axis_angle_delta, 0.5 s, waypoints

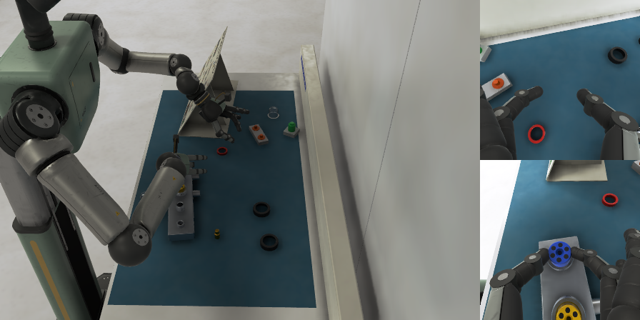R 332 134 989, -3 75 -66, 100 4 0, 24, tips 0 -22 144, 23 87 140, 0 20 146, -23 86 141. L 517 240 1044, 66 -24 -72, -34 -94 0, 46, tips 0 33 144, 23 -103 129, 0 -31 146, -23 -103 129. Base. Camera 583 -1103 2095, -3 75 -66, 100 2 -1

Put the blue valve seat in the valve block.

right position: 0.0 0.3 -1.8; rotation: -0.73 -0.63 -0.27 0.1; gripper: 0.9; thumb: 0.0 2.5 -1.1; index: 0.0 -0.9 0.4; middle: 0.0 -3.6 -1.9; ring: 0.0 -0.6 0.3
left position: 0.0 0.0 0.0; gripper: 4.6; thumb: 0.0 0.0 0.0; index: 0.0 0.1 0.0; middle: 0.0 -0.1 0.0; ring: 0.0 0.1 0.0
